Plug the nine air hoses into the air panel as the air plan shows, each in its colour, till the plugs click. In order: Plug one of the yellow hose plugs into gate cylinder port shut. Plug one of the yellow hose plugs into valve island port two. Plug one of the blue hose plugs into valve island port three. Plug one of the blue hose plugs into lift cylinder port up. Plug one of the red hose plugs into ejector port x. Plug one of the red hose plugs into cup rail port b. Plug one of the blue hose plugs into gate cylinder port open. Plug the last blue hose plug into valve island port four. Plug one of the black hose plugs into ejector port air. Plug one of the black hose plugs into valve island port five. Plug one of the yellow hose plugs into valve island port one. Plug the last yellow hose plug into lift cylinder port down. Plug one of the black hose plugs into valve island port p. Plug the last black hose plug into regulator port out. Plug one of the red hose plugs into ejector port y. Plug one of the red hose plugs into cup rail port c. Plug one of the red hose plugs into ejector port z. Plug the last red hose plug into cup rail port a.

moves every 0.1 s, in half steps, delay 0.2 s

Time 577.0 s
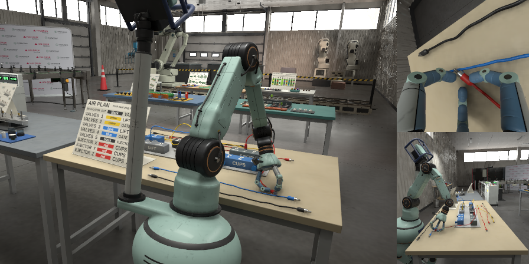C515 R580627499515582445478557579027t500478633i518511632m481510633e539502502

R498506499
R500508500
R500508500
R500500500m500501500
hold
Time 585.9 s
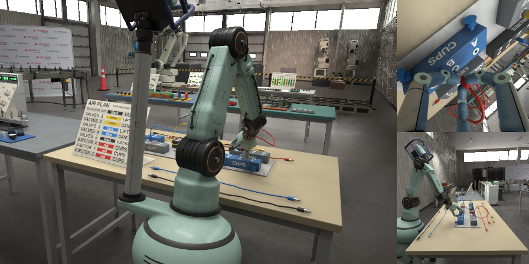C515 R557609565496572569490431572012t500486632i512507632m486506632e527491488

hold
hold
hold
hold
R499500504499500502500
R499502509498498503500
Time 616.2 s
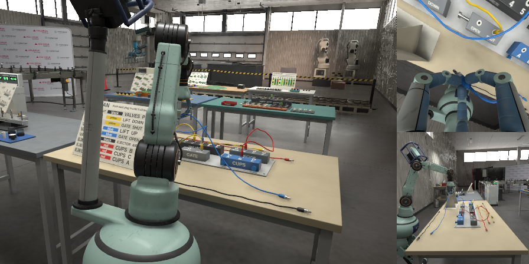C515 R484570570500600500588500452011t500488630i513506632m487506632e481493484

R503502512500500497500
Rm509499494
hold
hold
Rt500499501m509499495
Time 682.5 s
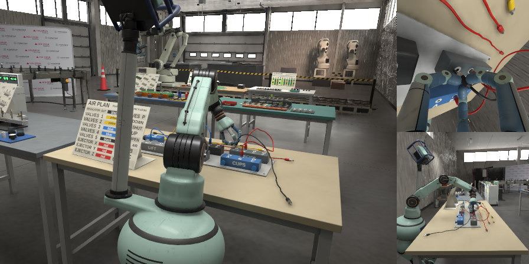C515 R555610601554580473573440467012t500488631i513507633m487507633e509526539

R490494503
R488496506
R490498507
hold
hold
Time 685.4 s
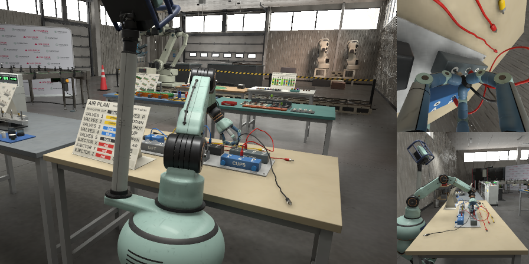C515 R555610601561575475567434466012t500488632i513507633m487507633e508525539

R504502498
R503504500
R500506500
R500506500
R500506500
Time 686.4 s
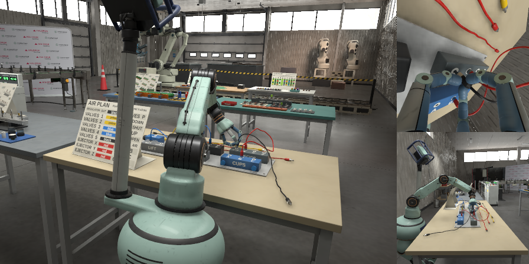C515 R556611600560575474567434465011t500489630i513506633m487507633e508526539

hold
Ri492497495
hold
hold
R496502502i491498494m508497494
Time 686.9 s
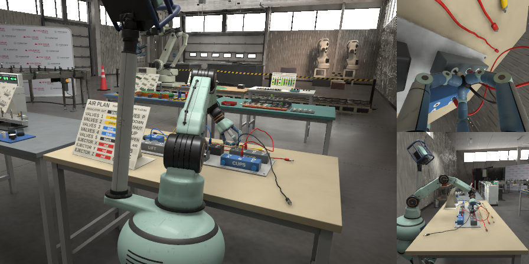C515 R556611600560575474567434466010t500490630i513506633m487507633e508526539

R495502504
R495504504t500500501
R497506500
R500508500m509497495
R500510500
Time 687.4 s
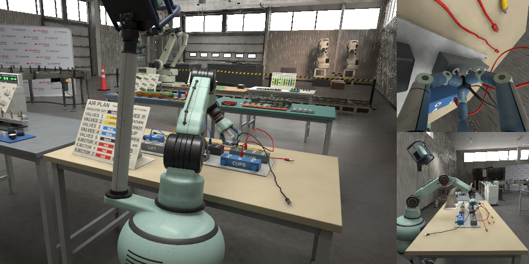C515 R555611601560575474567434465010t500490630i513506632m487507632e508526539

R500510500
R500510500
R502512501
R502510501
Rm509497495
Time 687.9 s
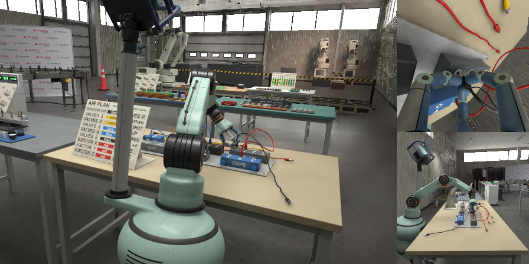C515 R555613601560575474567434465010t500489631i512507632m487507632e508527540

R501508498
hold
hold
R500500500
hold
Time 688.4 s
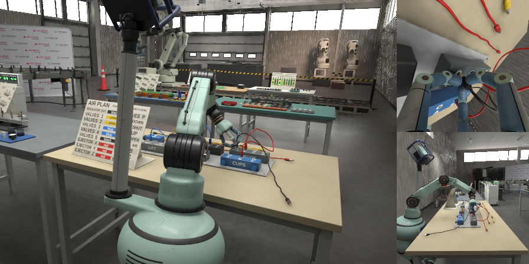C515 R555613601561575474567434465010t500490631i512507632m487507632e508527540

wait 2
R500500500
Ri492497496m509498495
hold
Rt500501499
hold
R500502500i495499497m505499497
R500504500t500500501i499500500m501500500
R502506501t500497501i502501500m498501500
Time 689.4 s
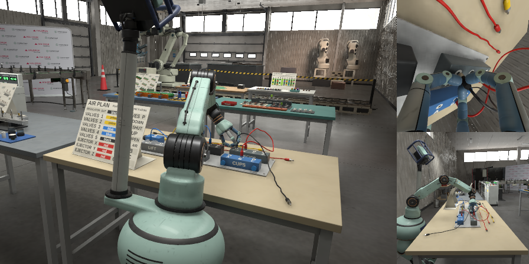C515 R555613601560575474567434465010t500489631i513506632m487507632e508527540

Rt500495501i504502500m496502500
Rt500492501i505503500m495503500
Ri504503500m495503500
Rt500495500m498502500
Rt500496501m500501500
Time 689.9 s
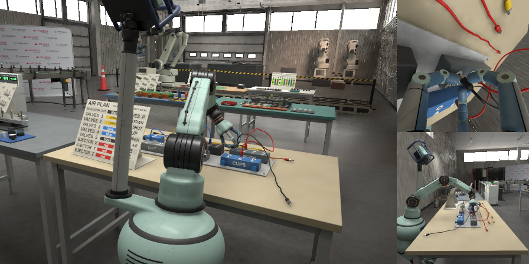C515 R555613601560575474567434465022t500483632i517509632m482509632e508527540

Rt500496501
hold
R501500498504502508500t500497502
R502498497511502525500
R504496498516500539500t500498502
R506494499518500543500t500500501
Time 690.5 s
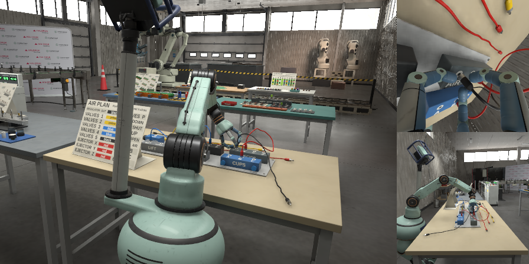C515 R555613601553581477572442463026t500478633i518510632m482510632e510525538

R506492499520500544500t500501499
R506492499519500546500t500502499
R507494497519500546500
R507494497519500546500
R507494497516500536500
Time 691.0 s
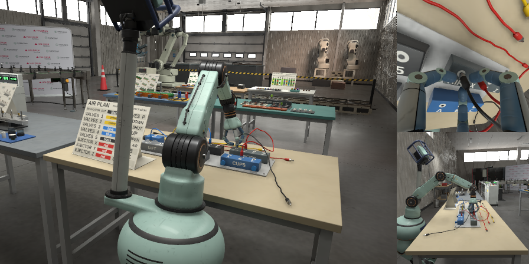C515 R555612601520598491587478456026t500479633i518510632m482510632e517518531

R503496500509500519500
hold
hold
hold
hold
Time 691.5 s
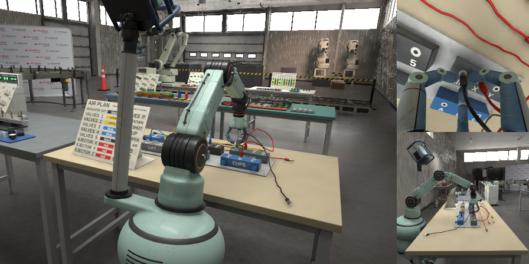C515 R555611601500600500590500455025t500479633i518510632m482510632e523517527

Rt500504500i496498500m504498500
Rt500505500
Ri496498500m504498500
Rt500504500i496498500m504498500
Rt500504500i496498500m504498500
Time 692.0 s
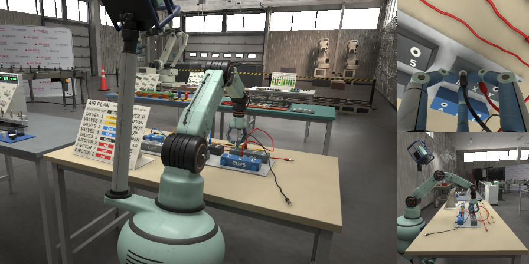C515 R555612601500600500589500455018t500484633i515509632m485509632e523517527

Rt500504500i496498500m504497500
Rt500504500i499500500m499500500
Rt500501499i497498498m503498498
Rt500506495i490494492m510494492
Rt500511491i484490486m517490486
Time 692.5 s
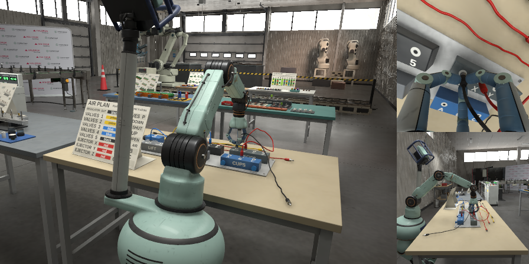C515 R555611601500600500589500455012t500488633i512507633m487507633e523517527

Rt500513490i481490484m519490484
Ri482490485m518490485
hold
R500504500
R500508500
R500512500
R500516500
R500520500
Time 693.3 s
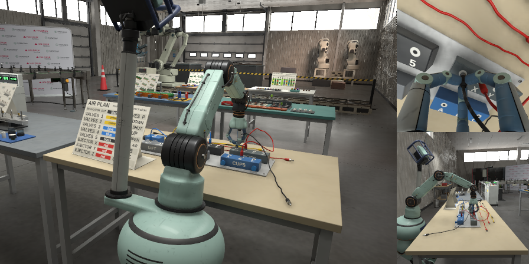C515 R556612601500600500589500455009t500489632i511506632m488506632e523517527

R500524500
R500526500
R500528500
hold
hold
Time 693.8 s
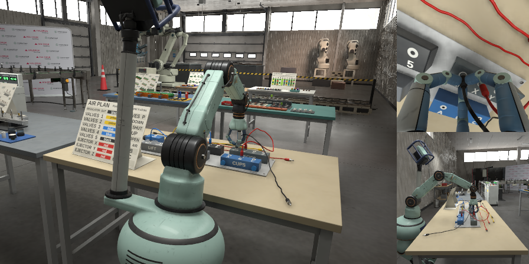C515 R555614601500600500589500455009t500489631i511506631m488506631e523517528

Rt500507496i489494493m511494493
R500518500t500501500i498499500m502499500
R500514500t500498500i501501500m499501500
R500512500t500496500i503502500m497502500
R500504500t500489501i508505500m492505500
R500494500t500488501i510507501m490506501
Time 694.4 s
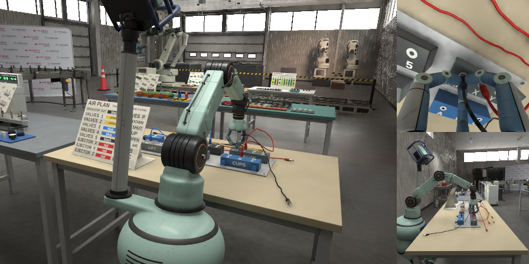C515 R555615601500600500589500455012t500487631i512506631m487507632e523518528

R500478500t500492501i507505501m493505501
R500462500m497502501
R500440500
R501422498
R502402497502498501500
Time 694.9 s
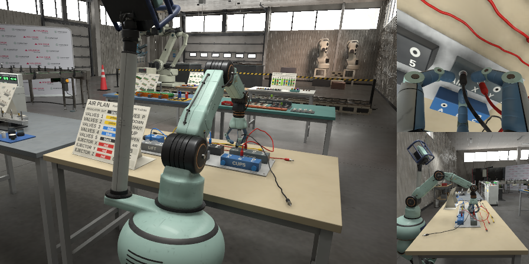C515 R555609601500600500589500455033t500476632i521513632m478512632e523515526

R503392490500492503500
R508388471501478506500
R516394450503466510500
R526418423502456514500
R533448400499452514500
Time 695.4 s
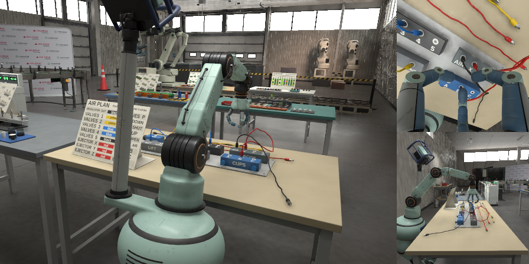C515 R557581597497600501594504466033t500476632i521513632m479512632e521506517

R538474389499448514500
R539492385498444516500
R539500382496440519500
R539502382493438520500
R540502383491436519500
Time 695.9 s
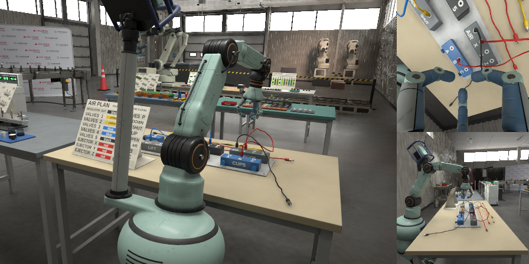C515 R566571568483599498598517514033t500476632i521513632m479512632e523498502

R540502381490434517500
R539504382487434515500
R539504382485434514500
R537506384483436513500
R536510383483438510500
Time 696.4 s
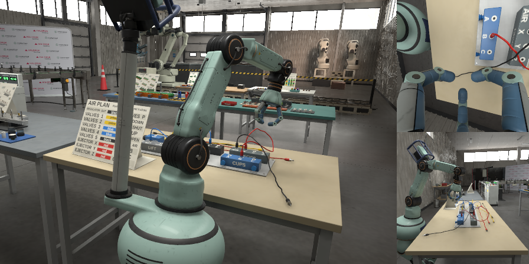C515 R576571536475594477569534564033t500476632i521513632m479512632e526496496

R535524387483440507500
R531542389481442506500
R525564404480446503500
R518584417482448501500
R511604434486452499500
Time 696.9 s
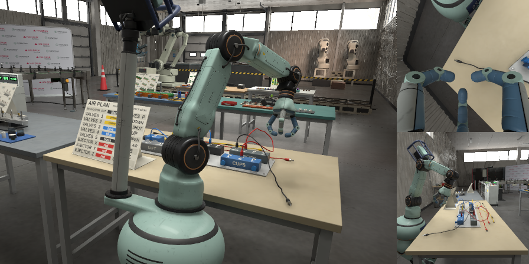C515 R585577505487587453523549584033t500476632i521513632m479512632e524493491

R506614450488460499500
R504616461493476500500
R503614465
R501600468
R500580476
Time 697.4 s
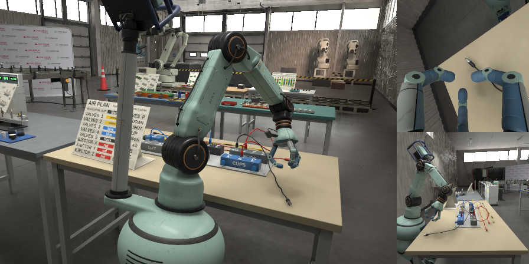C515 R588605489503582443495558582033t500476632i521513632m479512632e531497495

R499560482
R499540487
R500520493
hold
R499502502
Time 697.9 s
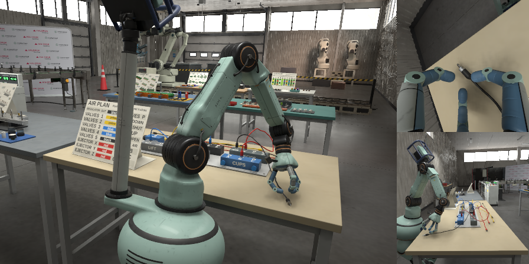C515 R588623484504582443495558582033t500476632i521513632m479512632e538503498

hold
R500500500
hold
Rt500503500i497498500m503499500
R500502497500502500500t500504499i496497498m505497498
R501506496500504500500t500503500i497498500m503499500
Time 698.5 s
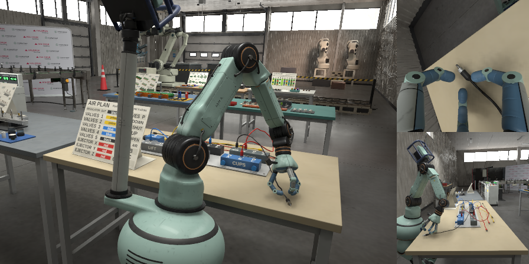C515 R588623484504582443495557582032t500476632i521513632m479512632e538503498

R502508494500506500500t500504498i495497497m506497497
R500506493500506500500t500498501i501501501m499500501
R499506494500506500500t500503498i495497497m505497497
R499506494500506500500t500499502i502501502m498501502
R500506493500506500500
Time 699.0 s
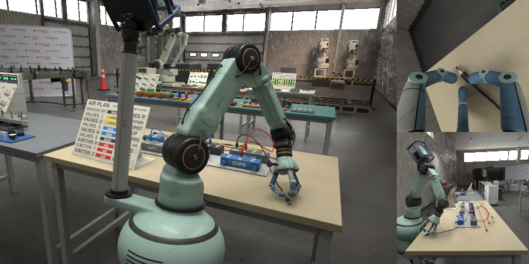C515 R588625482501582443499557582024t500479632i517510631m484509631e540504498

R500506493500506500500m497502502
R500508497t500499500
R498510499
R500512500
R500512500
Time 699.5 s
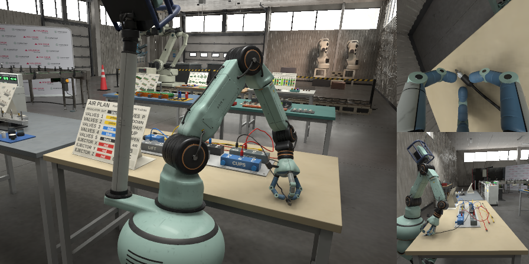C515 R588627481499582443502557582026t500479633i518511632m482510632e542505498

R500510500
R500510500
R500500500
Ri500502501
hold
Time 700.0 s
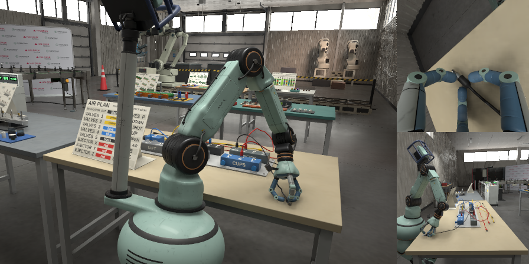C515 R588629481499582443502557582026t500479632i518510632m482510632e543506498

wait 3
R498500499t500505500i496498500m504498500
hold
R498500499i496498500m504498500
R498500499t500504500i496498500m504498500
Ri496498500m504498500
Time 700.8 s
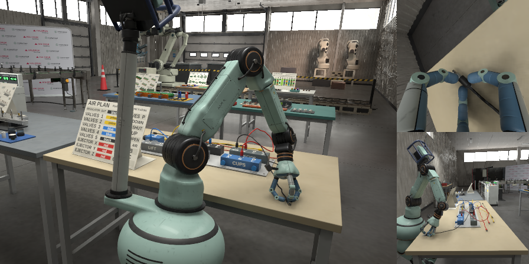C515 R588628481499582443502557582018t500483632i515509632m485509632e542506498

Rt500504500i496498500m502499500
Rt500504500i500501500m499500500
Rt500500499i497499498m503498498
R500502500t500501498i495497496m506497496
Ri494497496
Rt500502499i493497496m507498496
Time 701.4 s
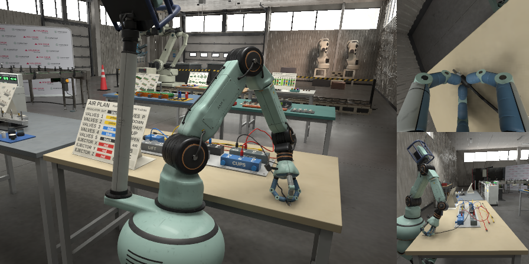C515 R588628481499582443502557582013t500487632i513507633m487507633e542506498

Ri492497496m508498496
Rt500502499i492497495m509498495
R500496503t500502499i491497494m510497494
R500486510t500502500
R500474520i490497494
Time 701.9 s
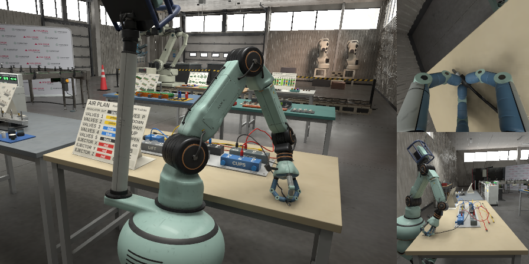C515 R588628481499582443502557582011t500489630i513506633m487506633e542506498

R500456530i490498494m510498494
R501438543
R500424554
R501414560t500500501
R501410563
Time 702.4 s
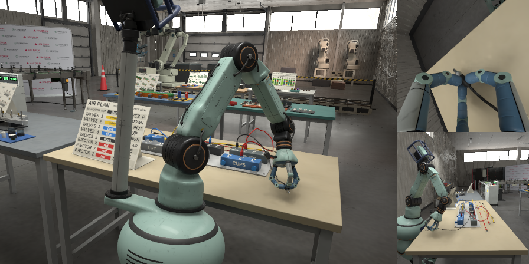C515 R588615491499582443502557582010t500489630i513506633m487506633e535501498

R502408566
R500410564506494502500
R497408565513486502500
R493412567519478501500m511499494
R487420572523474502500t500499501
